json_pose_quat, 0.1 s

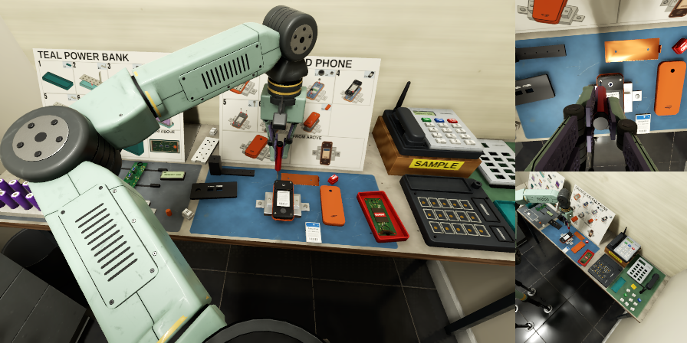R 681 -17 944, 0 0 -100, -10 -99 0, 13. Base. Head 4 45. Camera 237 6 1320, 70 5 -71, 6 -100 0
{"arm": {"position": [0.681, -0.017, 0.944], "rotation": [0.001, 0.999, -0.051, 0.001], "gripper": 0.013}, "base": [0.000, 0.000, 0.000], "head": [0.065, 0.790]}

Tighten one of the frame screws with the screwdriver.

{"arm": {"position": [0.681, -0.017, 0.946], "rotation": [-0.003, 0.997, -0.080, 0.001], "gripper": 0.000}}
